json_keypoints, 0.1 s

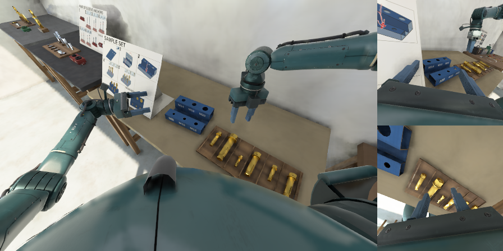R 413 -257 135, -15 2 -99, 2 -100 -2, 52. L 571 105 130, 15 -99 -6, -99 -15 0, 98. Base. Head -9 52. Camera 104 -11 524, 62 -9 -78, -15 -99 0
{"right": {"points": [431.8, -259.0, 253.9, 412.8, -220.9, 136.1, 414.1, -293.0, 134.6]}, "left": {"points": [553.3, 223.8, 136.7, 513.0, 96.5, 129.8, 629.8, 114.3, 129.8]}, "base": [0.0, 0.0, 0.000], "head": [-0.149, 0.900]}

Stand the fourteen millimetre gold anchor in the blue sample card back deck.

{"right": {"points": [395.9, -292.3, 250.1, 379.0, -253.6, 132.8, 369.0, -320.9, 131.7]}, "left": {"points": [553.3, 223.8, 136.7, 513.1, 96.4, 129.8, 629.9, 114.4, 129.8]}, "base": [-0.1, 0.0, 0.000], "head": [-0.146, 0.898]}
